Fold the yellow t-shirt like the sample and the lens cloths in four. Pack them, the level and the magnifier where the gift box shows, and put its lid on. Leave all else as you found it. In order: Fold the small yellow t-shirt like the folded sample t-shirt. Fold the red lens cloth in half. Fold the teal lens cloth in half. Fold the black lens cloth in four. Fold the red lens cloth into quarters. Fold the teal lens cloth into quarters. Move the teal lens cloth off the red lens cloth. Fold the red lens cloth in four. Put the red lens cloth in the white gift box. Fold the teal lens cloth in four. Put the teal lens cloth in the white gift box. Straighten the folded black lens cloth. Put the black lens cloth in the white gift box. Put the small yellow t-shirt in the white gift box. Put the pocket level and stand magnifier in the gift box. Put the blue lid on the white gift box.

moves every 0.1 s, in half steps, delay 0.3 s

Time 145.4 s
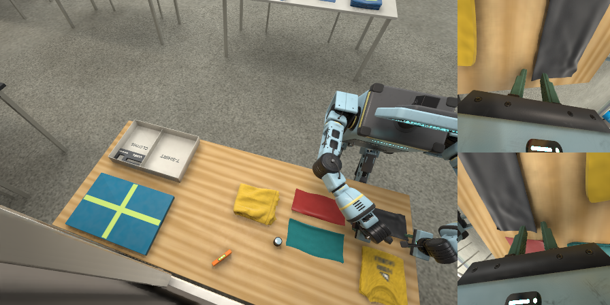C557 R647781326510594532470533411029e603721376 L700780309510594531529467590029e762726329

R480444477473500509505 L482444476473500509505
R472434498475504508500e459446528 L478434497473496509500
R468436517477508507500 L475436514475494508500
R478460517485506505500 L483460514487496504500
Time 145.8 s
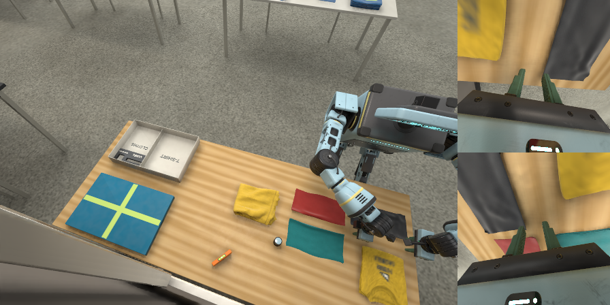C557 R644776321505599514469515406040e600717377 L698775303505599514531485594040e764722329

L496488506496498501500
hold
hold
R507500508501506502500 L496500499500508500500
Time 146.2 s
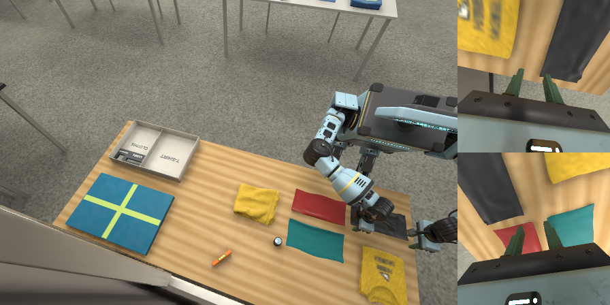C557 R639765323501600500465500406040e591707384 L694764305500600500528500596040e767716330

R514500519501514502500 L490500501500516500500
R525502526502524499500 L485502500500524500500
R531502532502530499500 L485504499500532500500
R534502535500532500500 L483504499500536500500e485500499
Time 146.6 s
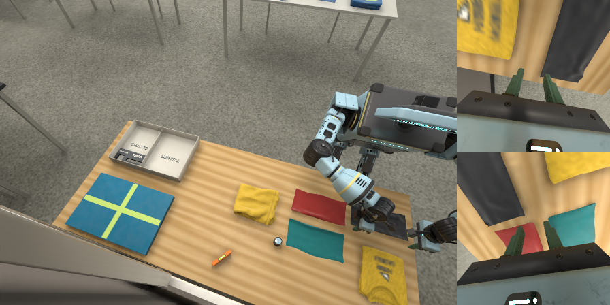C557 R641766325500600500460500408040e591707384 L693764305500600500534500594040e766716330

R536502535500532500500 L481502500501536502500e480496498
R536502535500534500500 L481500500501534502500
R536502535500534500500 L483502499500534500500
R534504535502532499500e511486496 L483504499500534500500
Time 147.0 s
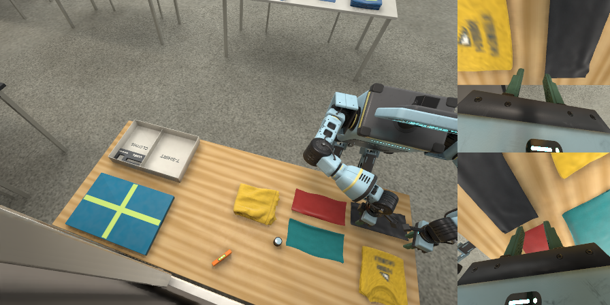C557 R647766331500600500442500419040e591706384 L690765305500600500554500584040e763716329

R534502535502532499500 L483502499500536500500
R536500535500532500500 L483502499500536500500
R536502533500532500500 L482504502500534500500
R533508519500534500500 L484506509503534501500
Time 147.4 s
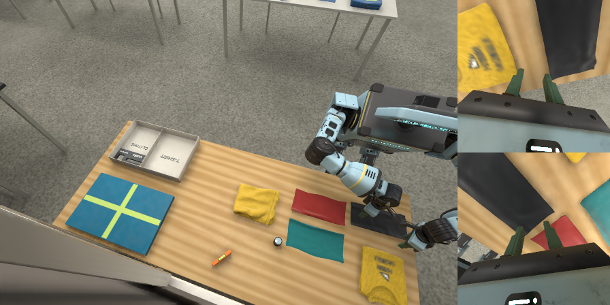C557 R655767339500600500423500436040e592704384 L686765305500600500574500567040e759716329

R532512507497534499500 L485510519505534503500
R530514503496534499500 L486514523507534502500
R530514501494532500500 L488514523506534500500e489506499
R530514501494532500500e524490490 L488514523506534500500e489502499
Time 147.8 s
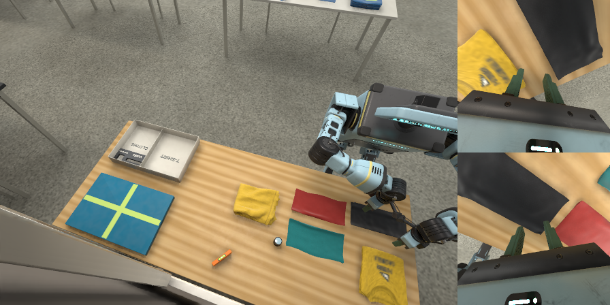C557 R662768344500600499410499457040e595702383 L682766306500600501589500545040e756717329

R530512501496534499500 L486514523504534501500
R530512501496534499500 L486512523505534503500
R530516501494532500500 L488514523507536502500
R530514501493532498500 L488514523506536500500
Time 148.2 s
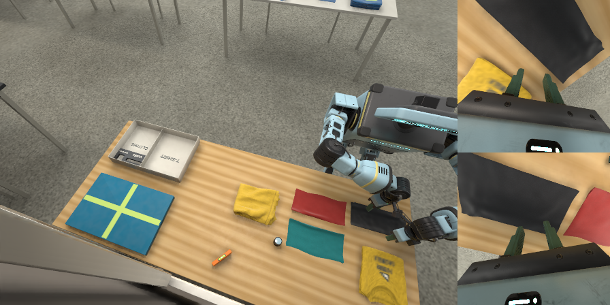C557 R670771344499600495401498485040e602700379 L679770312500600506599499517040e753719329

R530512503493534498500 L487514525506534500500
R528514504496534499500 L487512525506534500500
R528514502496532499500e532496490 L490512522504532501500
R523510501496526499500e527492493 L490510516504526501500
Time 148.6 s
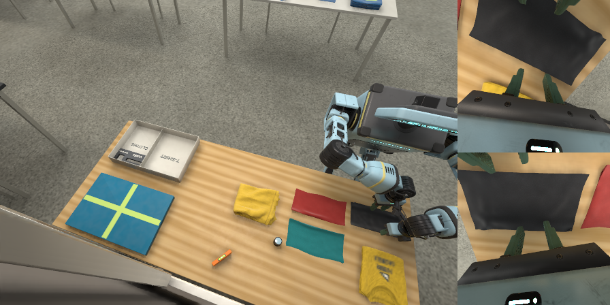C557 R676774345497599490401499510040e608700377 L676773317502599511599499490040e750722329

R517506501496518499500 L494508513504520501500
L496504508503510501500
R502500499500502500500
R500500500
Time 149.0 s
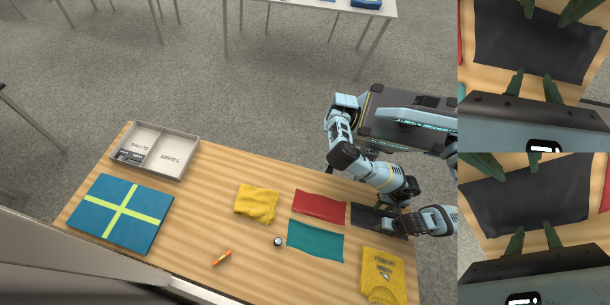C557 R681777345495599487405499530040e613699375 L674775321504599514595500470040e747724329

hold
L500502500
R500508500 L501508502
R500516500 L501516502
R503524501 L503526503
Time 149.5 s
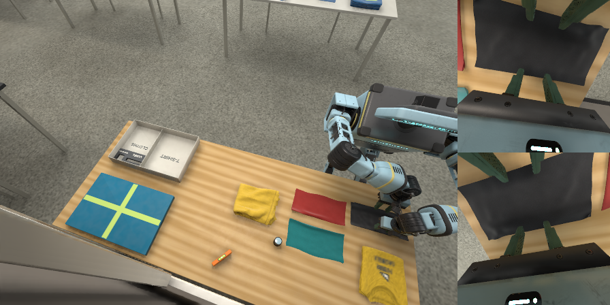C557 R682777345495599487405499531040e614699375 L674775321504599514595501469040e747724329

R503530501500502500500 L503532503e502508499
R501528502 L501528504497500499500
R500518500 L501518504
R500510500 L501510502
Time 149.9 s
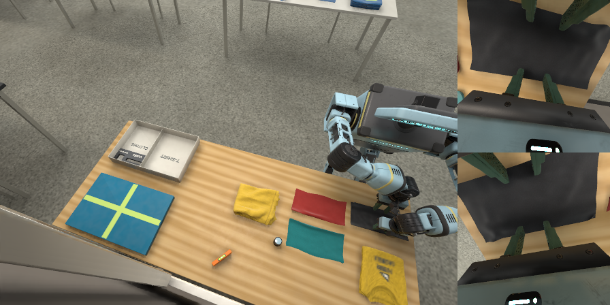C557 R682781345495599487405499531040e614701374 L674780322504599514595500469040e748726329

hold
hold
L501506502
R500504500499500498490 L501504502502500499490
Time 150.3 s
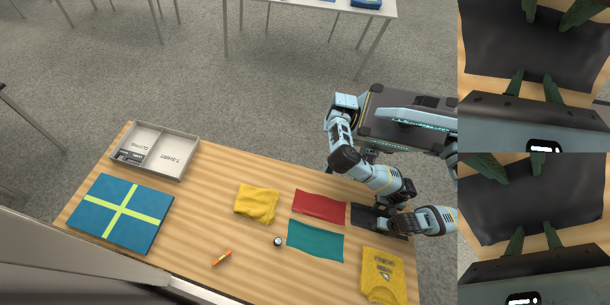C557 R682784345495599487405499531040e615704374 L674782322504599512595500469040e748727329

R500504500499500498490 L501504502502500499490
R500504500500500500490
R500504500500500500503 L502504499499502498503
hold
L500504500502500499500
R498504501500500500490 L500504500502500499490
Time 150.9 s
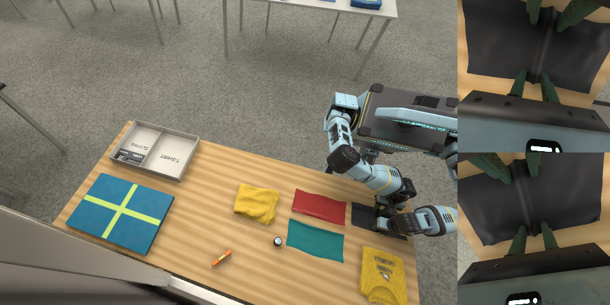C557 R682784345496599487405500531027e615704374 L674782322504599513595500469030e748727329

R498504501500500500490 L500504500500500500490
R498504501502500499490
R500504500502500499503 L500504500500500500503
hold
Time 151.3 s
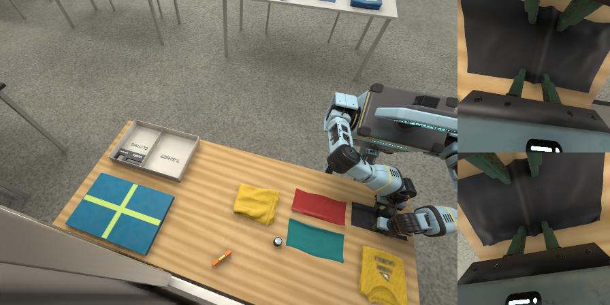C557 R682784345496599487405500531033e614704374 L675782322504599513595500468032e748727329

hold
R500504500500500500495 L500504500501500497491
hold
L500504500500500500500
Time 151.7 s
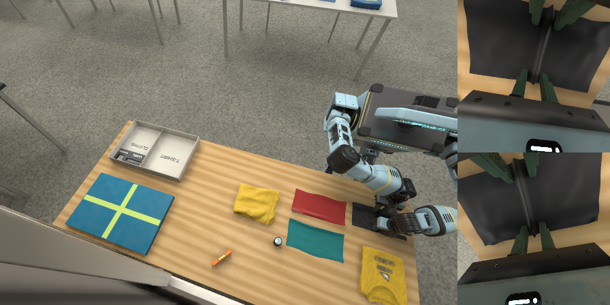C557 R682784345496599487405500531023e614704374 L674782322504599513595500468026e748727329

hold
hold
R500504500500500500493 L502504499502500499494
hold
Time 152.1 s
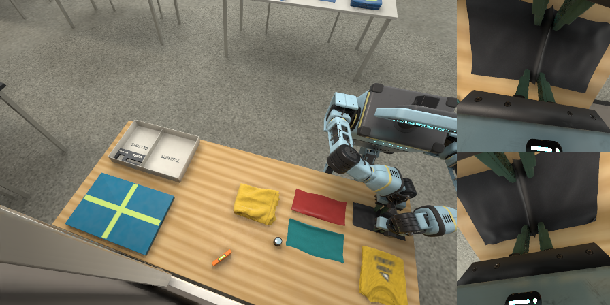C557 R682784345496599487405500531018e614704374 L674782322504599513595500468017e748727329

hold
hold
R498504501500500500495 L502504499499500498496
hold
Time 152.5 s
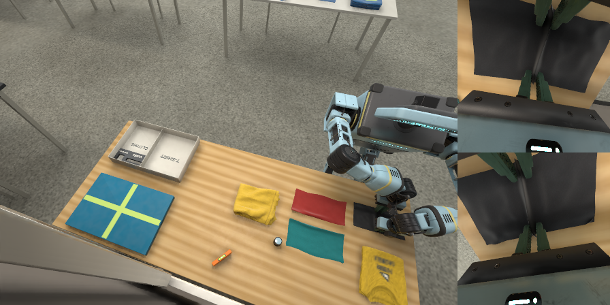C557 R682784345496599487405500531012e615704374 L674782322504599513595500468012e748727329

hold
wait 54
R500494500 L500494500
R500480500 L500482500
R500464500 L499464498
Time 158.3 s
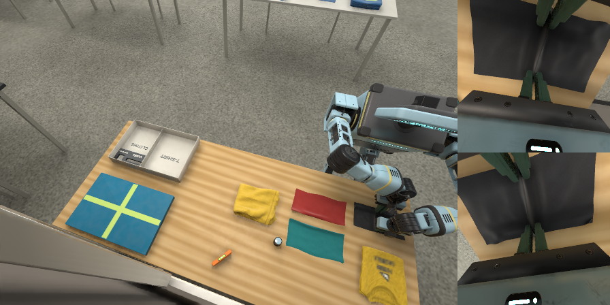C557 R682784345496599487405500531007e614704374 L674782322505599513595499468007e748727329

R499450503500500500495e497470509 L500452500
R499446503500498500500e495466512 L500448500500498500500
R497448503500496500500e492468513 L500448500500496500500
R493448504500492500500 L498450501500492500500
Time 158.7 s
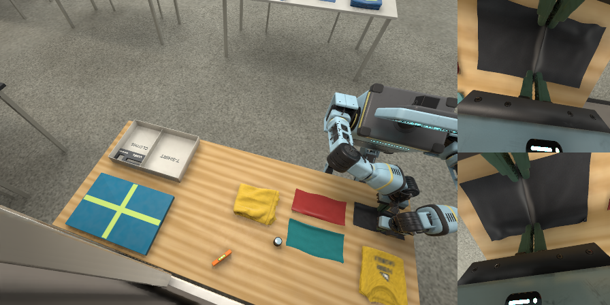C557 R682777345496599487405500532003e614700375 L674775322505599513595499468007e748724329

R489446506500488500500 L499448503500488500500
R490450507500488500500 L497450505500486500500
R490450507500486500500 L500450506500486500500
R486456509500482500500 L501456508500484500500
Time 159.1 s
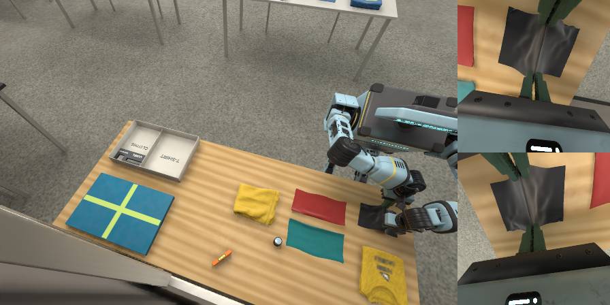C557 R681766346496599486404500527003e612695377 L674766323504599513596500472007e748719329

R483464512500478500500 L503464510500478500500e507474502
R479474513500472500500 L502474512500472500500
R476482512500466500500 L505482515500466500500
R475488512501464502500 L505488517500464500500
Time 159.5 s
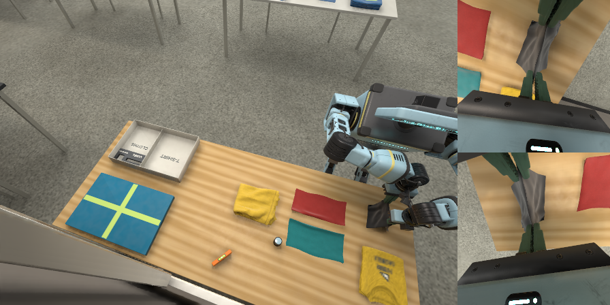C557 R678755348499599486401500513003e606690382 L674754325502599514599500487007e749713330

R475486512500464500500e468500519 L505486515500464500495
R475486514500464500500 L503486516500464500500
R475486514500464500500 L504486518500464500500e518484503
R476490512500462500500 L504488520500464500500
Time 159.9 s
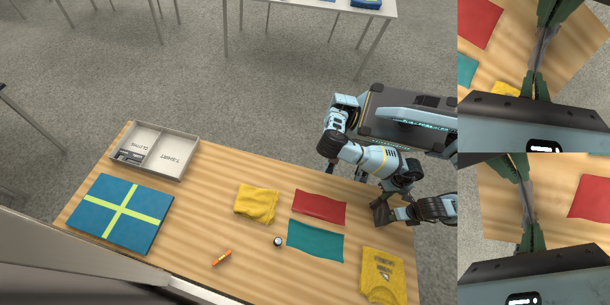C557 R672752351502599486401500486003e598690385 L676751328498599513599500514004e752711330

R478494509500462500500 L504492520500462500500
R479498507500464500500 L505496522500462500500
R480498504500466500500 L503498524500464500500
R480500504500464500500 L502500527502464499500
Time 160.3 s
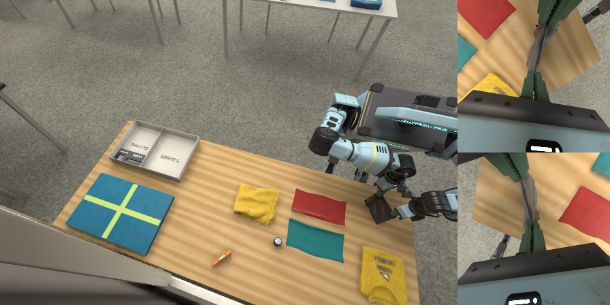C557 R668750354506599487407500462003e593692388 L676749332495599512593500537004e755709330

R483502505500464500500 L502502527502464499500
R481502506500464500500e481510512 L502502527500464500500e513486502
R480500504498464501500 L503500524500464500500
R480500504498464501500 L504500526500464500500
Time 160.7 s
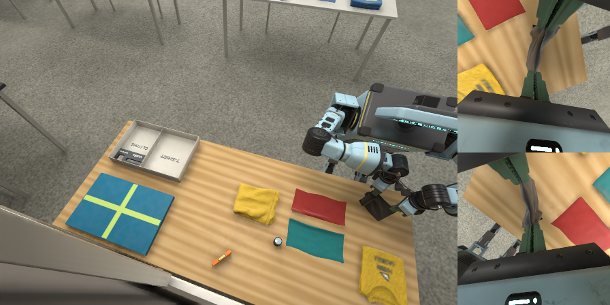C557 R663749355509599489421501438003e587695390 L677748337492599511579500562004e758708330

R482502504501464502500 L502500527500464500500
R482502504500464500500 L502500525500464500500
R482502504500464500500 L503502524500464500500
R481510500504466499500 L498512520504466499500
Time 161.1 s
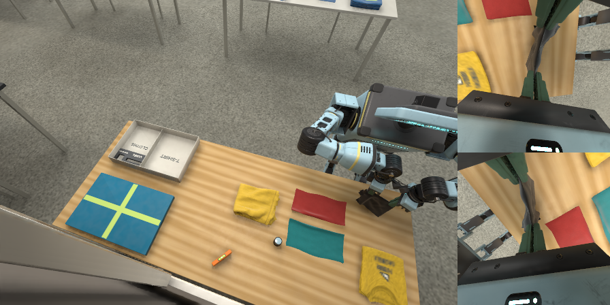C557 R659750356511599492441500419003e583698393 L678749343489599508559500581004e760705331

R480522492510472497500 L495522510509472495500e494498500
R483532480511484496500e496524495 L491532492513484494500e491512497
R485536473511494496500e503522491 L492536475513494496500
R488538468511500496500e506524487 L493540466513498496500
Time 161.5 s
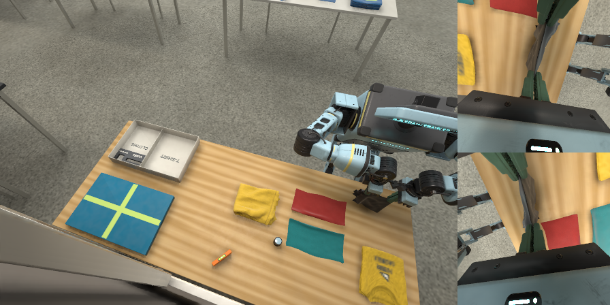C557 R655752356514599499466504406003e580704394 L677751348488599508534497594004e760704331

R489536466513502496500 L493538464513500494500
R487534464512500498500 L490536463511502494500
R484534463512500498500 L490536463511502494500
R486536463511502496500 L492536461511500494500
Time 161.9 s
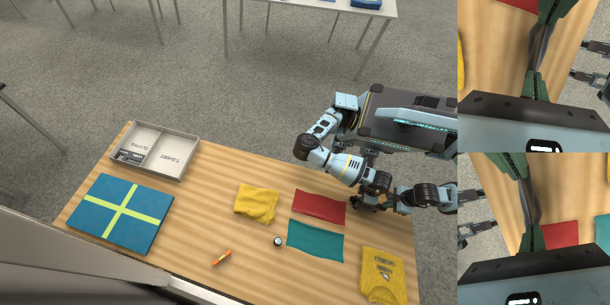C557 R653759350518598508469513406003e580708392 L675758343490598516531487594004e758709330

R487534464511502496500 L492536461513500494500
R487534464512500498500 L490536463513500496500
R486534463514500498500 L490536463513500496500
R486532463514500498500 L492536463513502494500
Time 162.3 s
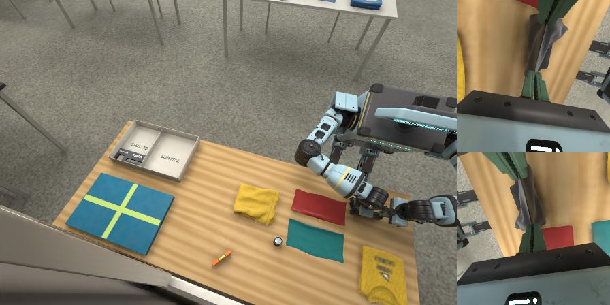C557 R650766342521596517470522407003e583714388 L673765335494597525530478593004e754715329

R487532464514502498500 L492534461513502494500e464518505
R486534463513502496500 L492534461513500494500
R486532463511500496500 L492534463513500494500
R488528470510500499500 L495528470511502494500
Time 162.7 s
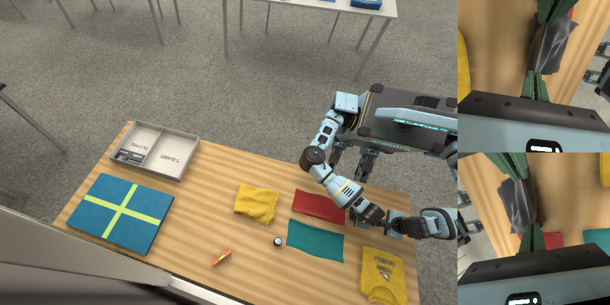C557 R647773334523593527471533410003e589720383 L670772327497594535530467590004e747721329

R491518480508500499500 L497520478508502498500
R495510491 L498510488
hold
hold
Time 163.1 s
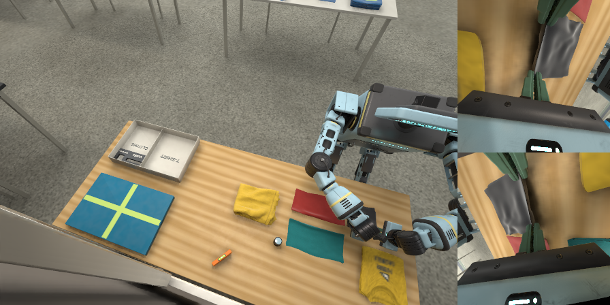C557 R645780327527590535472542414003e598726378 L668779320500590544529458586004e736726331

R497500499501502502500 L504502499
hold
hold
R496498499499500503516 L503500497499500498515
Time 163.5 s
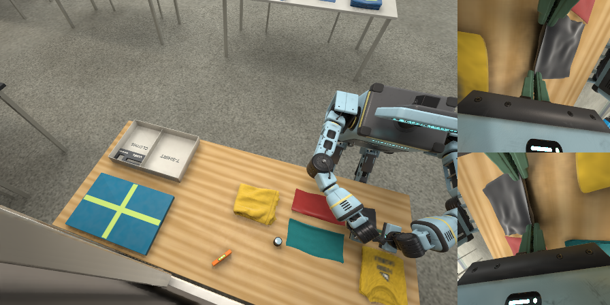C557 R645780327527590535472542414003e598726378 L667779319500590544529458586004e736726332

R495496497496500506527 L504500494496500499526
R494498494490502507500 L501502491490502503500
R496498489485502507511e487482506 L497500490487502504509
R495498483481500506500 L495500483481500506500
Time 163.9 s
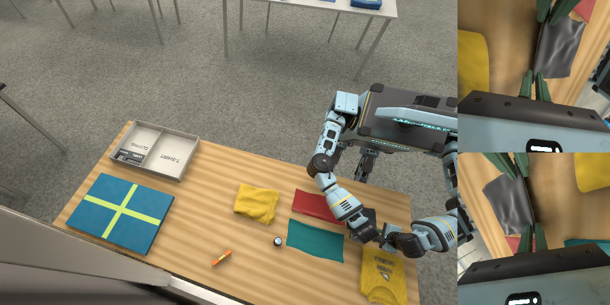C557 R644780326526590534472541413021e598726378 L668779318500591542528459587023e736726331

R493498479479500507500 L493498477479500507500
R492496475479500507500 L492496475479500507500
R492490475479500507504 L492490475477500507504e511478496
R491470480477500507500 L495472478477500507500e520466498
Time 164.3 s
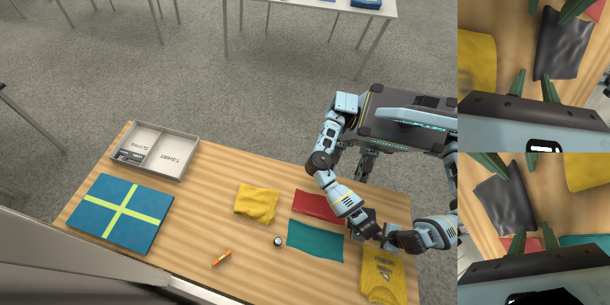C557 R643780324522595523470529409032e596723379 L667779316496595532530470591032e738725331

R492450488477500507503 L499450484477500507504
R496438499477500507500 L505438496480500509500
R499438509481500506500 L508438506482500508500
R499460509489500504500 L506462504487500504500
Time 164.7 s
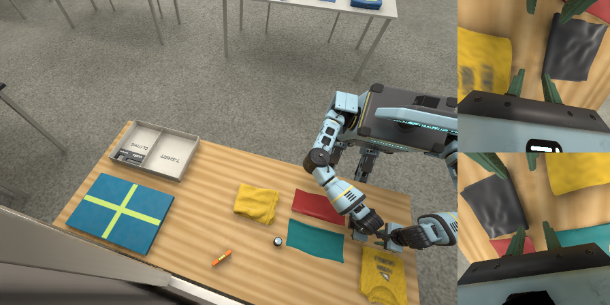C557 R641775319516598507469512406039e593720381 L666775311492598516531487594040e742720330

R499488504 L501488502
hold
hold
R506500511500508500500 L500498506502510499500
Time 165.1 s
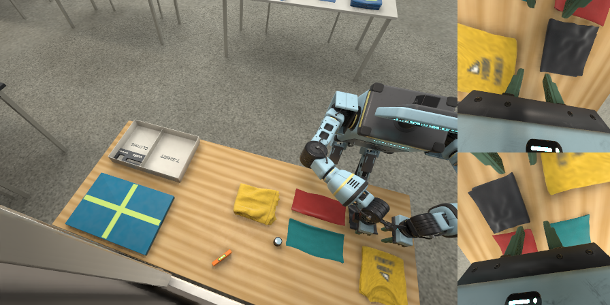C557 R641765320512599496468500405039e588713385 L667764311487599504531500595040e748713330

R512498524500518500500e488488510 L500498513500518500500
R516498537500526500500e485484513 L499498517500526500500
R519498546500532500500e482486516 L500498521500534500500
R520498550500536500500 L499498523501538502500
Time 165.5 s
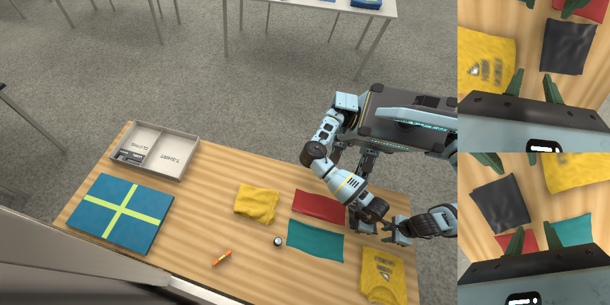C557 R642765322512599495462500407039e587712386 L667764313488599505538500593040e748713330

R522498550502538499500 L498498526502538499500
R520498550502538499500 L500498525502536499500
R520498550500536500500 L498498526501536502500e498494501
R523498552500536500500 L499498523500536500500
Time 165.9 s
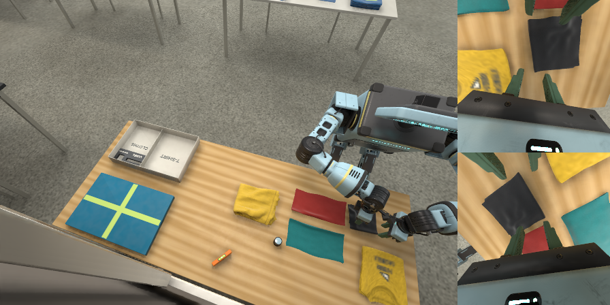C557 R647765333510599492439500421039e583709389 L667764318490599509561499579040e748714330

R523498552502538499500e498482507 L499496523500538500500
R520498550502538499500e500478506 L500496525500538500500
R520500548502536499500e501484504 L500498525500536500500
R524502543499536498500e506484500 L496502528503536501500
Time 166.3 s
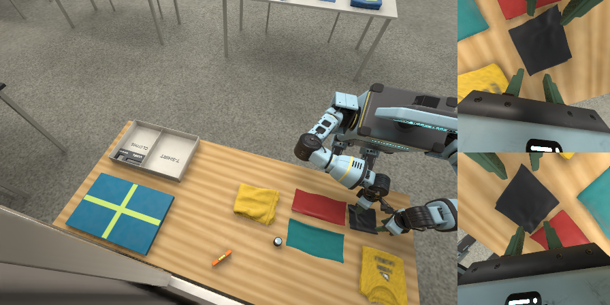C557 R651764343508599489422499438039e582707391 L666763322492599511579500562040e747713330

R526508536500538500500e514488491 L494506533503538501500
R525508532502538499500e519490488 L492506534500538500500
R525508532502538499500 L491508532500536500500
R526508534502536499500 L490510535500536500500
